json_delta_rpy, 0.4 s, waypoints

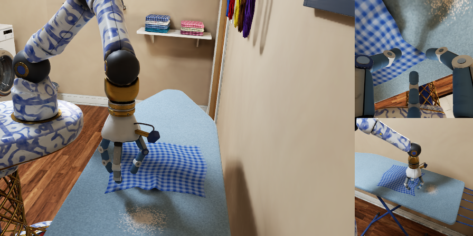R 80 -499 928, -4 -4 -100, -98 22 3, 46, tips 0 -31 146, 26 15 146, -27 15 146. Camera -279 -1064 1358, 63 67 -39, 75 -66 7

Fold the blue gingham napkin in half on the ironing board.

{"arm": {"position": {"x": -3.2, "y": -2.7, "z": 1.5}, "rotation": {"roll": 1.9, "pitch": -2.2, "yaw": 0.9}, "grip": 0.45, "thumb": {"thumb_x": 0.0, "thumb_y": -9.1, "thumb_z": 0.0}, "index": {"index_x": 8.7, "index_y": 5.0, "index_z": 0.0}, "middle": {"middle_x": -8.6, "middle_y": 5.0, "middle_z": 0.0}}}
